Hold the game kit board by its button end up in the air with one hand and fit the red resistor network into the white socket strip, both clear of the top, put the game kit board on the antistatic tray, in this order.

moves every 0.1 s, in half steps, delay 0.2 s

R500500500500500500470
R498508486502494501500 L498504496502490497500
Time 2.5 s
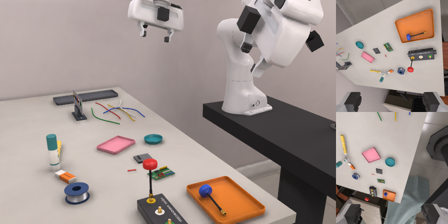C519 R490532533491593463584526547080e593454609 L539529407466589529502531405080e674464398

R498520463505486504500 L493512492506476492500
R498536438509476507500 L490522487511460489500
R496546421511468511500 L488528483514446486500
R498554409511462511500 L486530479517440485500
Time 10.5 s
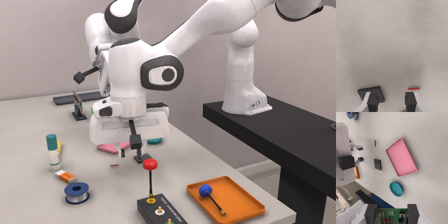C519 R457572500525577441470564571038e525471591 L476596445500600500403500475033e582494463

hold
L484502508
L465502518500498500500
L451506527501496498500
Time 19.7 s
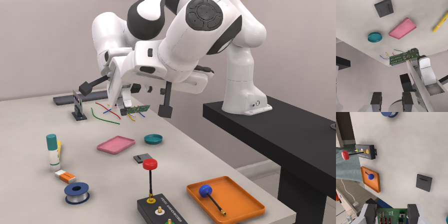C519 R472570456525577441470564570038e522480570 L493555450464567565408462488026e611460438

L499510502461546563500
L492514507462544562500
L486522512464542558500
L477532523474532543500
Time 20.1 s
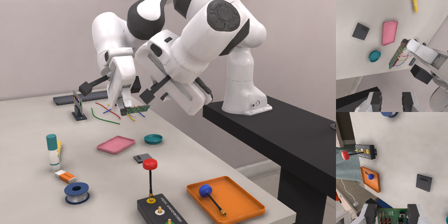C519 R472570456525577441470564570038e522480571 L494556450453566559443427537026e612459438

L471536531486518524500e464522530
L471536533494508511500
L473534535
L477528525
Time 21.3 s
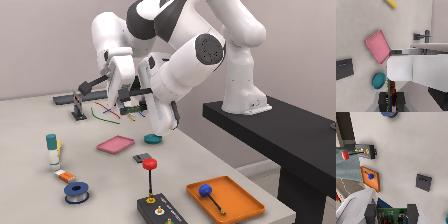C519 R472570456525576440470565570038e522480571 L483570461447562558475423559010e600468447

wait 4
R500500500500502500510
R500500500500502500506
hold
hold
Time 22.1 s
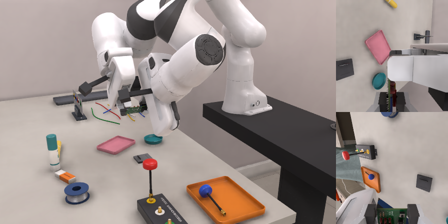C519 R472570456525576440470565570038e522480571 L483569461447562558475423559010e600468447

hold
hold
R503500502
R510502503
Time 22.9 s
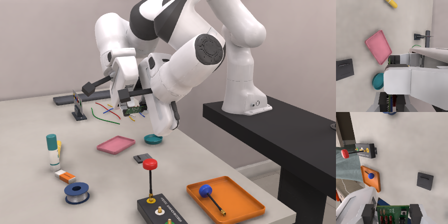C519 R475570456525576440471565570044e523479571 L483570462447562558475423559010e600468447

hold
hold
R500500500500500500460
R500500500500500500460
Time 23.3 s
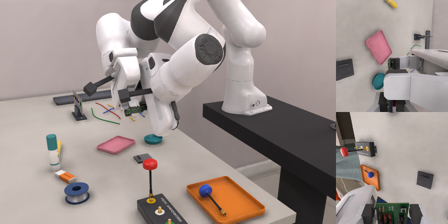C519 R475570457525576440470565570044e523478571 L483570462447562558475423559010e600468447

R500500500500500500460
hold
R500500500500500500490
R500500500500500500490
R500500500500500500490
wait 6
L500500500500500500516
hold
hold
hold
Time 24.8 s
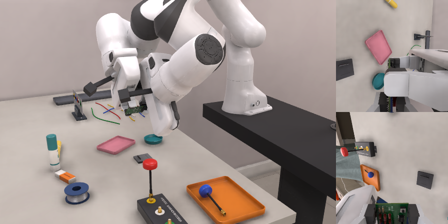C519 R475570457525576440470565570038e523478571 L483570462447562558475423559010e600468447

hold
hold
L504494495
L516480482
R499500502503502500500 L530464465
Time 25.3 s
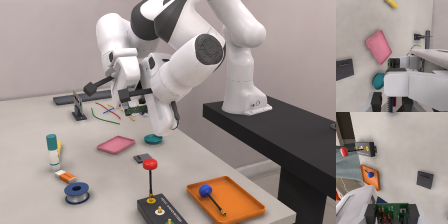C519 R475570457525576440470565570038e523478571 L483569461447562558475423559026e600468446

R495502506507506498500 L541450448498500499500
R488508516514514496500 L546446442494500498500
R478518534527526491500 L538458446487496497500
R470524548539536490500 L526478454477494497534
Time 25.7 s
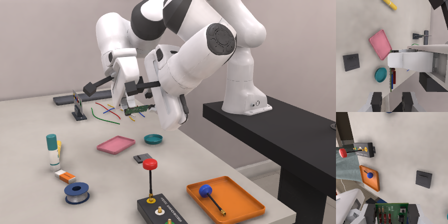C519 R474571459523579443475561575038e524478570 L492559451447563556475425561026e611460440

R464526553543540491500 L518492461471494495500
R465526551541542494500 L515494461468492495500
R465526551540544498500 L515494458468490495500
R466528552538546500500 L515492461467492497500
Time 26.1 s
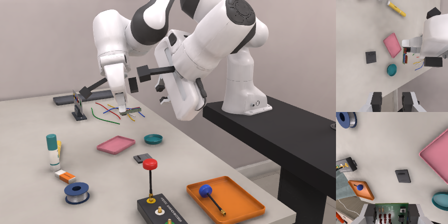C519 R467576468517591461501540592038e529476566 L496556442447573542470437571026e618457438

R468532551539546502500 L515494458467492497500
R471540543536544506500 L514494460468492498500
R481550531528536507500 L513494464471492498500
R488558519522530507500 L510494467476492499500
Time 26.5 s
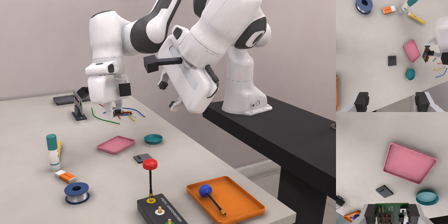C519 R459584480505599487539510592038e531478560 L500554432447583517462459583060e622455436

R490560515518524506500 L508494473477494500500
R495550509510512503500 L507494478482496501500
R497534508504504501500 L507496488489498501500
R498516503
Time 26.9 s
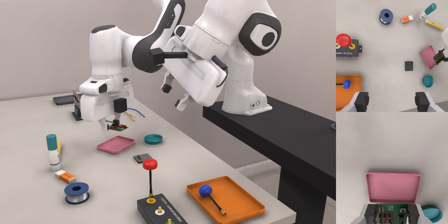C519 R456594483500600499554501584038e530484554 L502553426448586501457474586060e625455433

L503500500
L502500501500500500500
hold
L500500500
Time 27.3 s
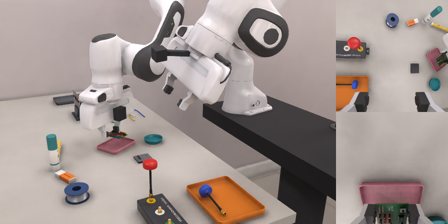C519 R456597484500600500554500584038e530485553 L503553425448585498457476587060e625454432

hold
R501504498
R501512498
R501520498501500498500
R500524500
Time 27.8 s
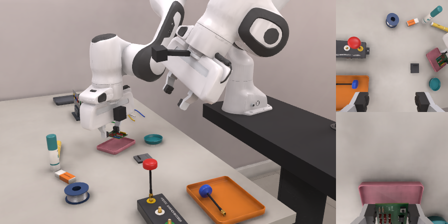C519 R456598484500600500554500584038e530485553 L503553425448585497457476587060e625454432

R500522500501500498500
R500518500
R498512499
R500508500
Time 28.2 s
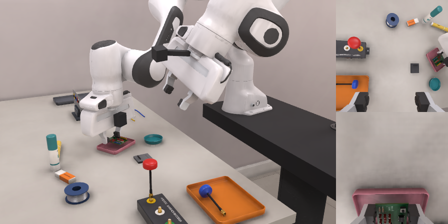C519 R456603484501600501554498584038e528488551 L503553425448585497457476587060e625454432

R500506500
hold
R500502500
hold
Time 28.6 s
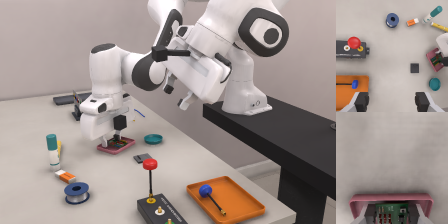C519 R456605484501600501554498584038e528489551 L503553425448585497457476587060e625454432

hold
R500500500500500500510
R500500500500500500508
hold
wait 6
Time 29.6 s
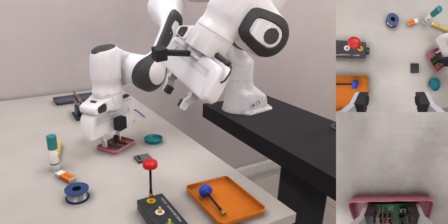C519 R456605484501600501554498584047e528489551 L503553425448585497457476587060e625454432

hold
R500492500
R500472500
R502450501499500502500
R505430504496500505500
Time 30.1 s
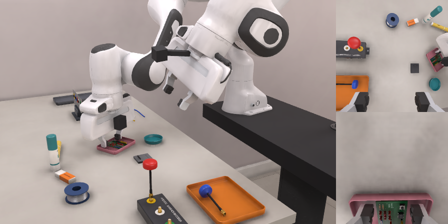C519 R456601484501600501554499584046e528488552 L503553425448585498457476587060e625454432

R510422510491500511500
R519424518482500519500
R527430524479500524513
R529432528476500527500
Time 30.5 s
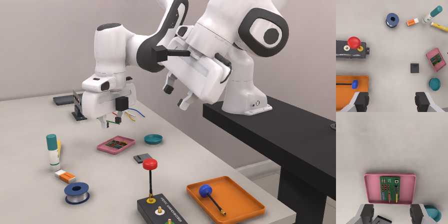C519 R459586486492599493554510584046e536475559 L503553425448585498457476587060e625454432

R525440523479500524500
R518458516485500516500 L500500500
R509478507491500508500
R505492504498500503500
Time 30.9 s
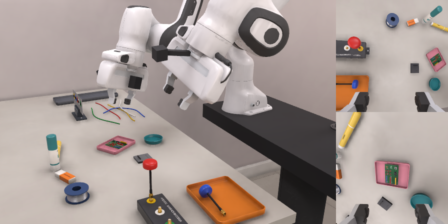C519 R464573491475594476550534580059e546464568 L503553425448585497457476587060e625454432

hold
R498500499
hold
hold
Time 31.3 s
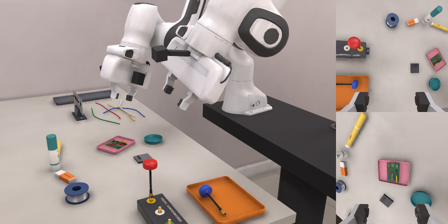C519 R465572491474593476550535580059e547463569 L503553425448585497457476587060e625454432

R500500500
hold
hold
hold
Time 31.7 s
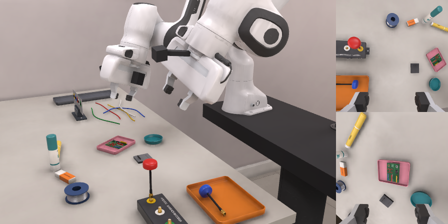C519 R464572491474593476550535580059e547463569 L503553425448585497457476587060e625454432

hold
hold
hold
hold
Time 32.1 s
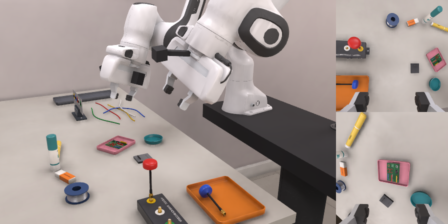C519 R464572491474593476550535580059e547463569 L503553425448585497457476587060e625454432

done
